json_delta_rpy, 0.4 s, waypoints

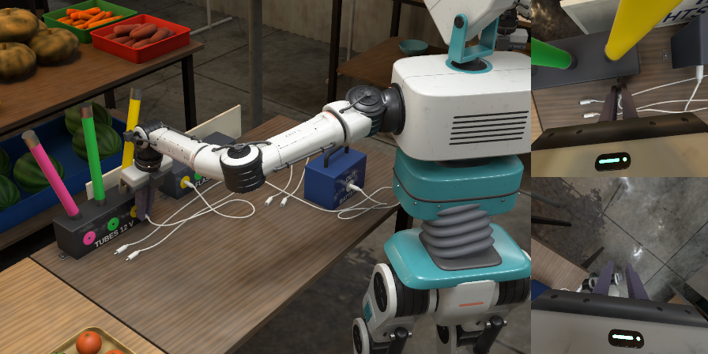R 451 -281 232, 0 0 -100, -35 -94 0, 30. L 214 752 53, 17 15 -97, 65 -76 0, 10. Base. Camera -1239 670 1068, 83 -14 -54, -16 -99 0

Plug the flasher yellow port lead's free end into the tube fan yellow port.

{"right": {"position": {"x": -0.1, "y": 0.0, "z": 0.0}}, "left": {"position": {"x": 16.0, "y": 14.1, "z": 0.2}, "rotation": {"roll": 0.4, "pitch": -1.0, "yaw": 0.1}, "grip": 0.00}, "base": {"forward": -0.1, "left": -0.1, "turn_left": 0.0}}
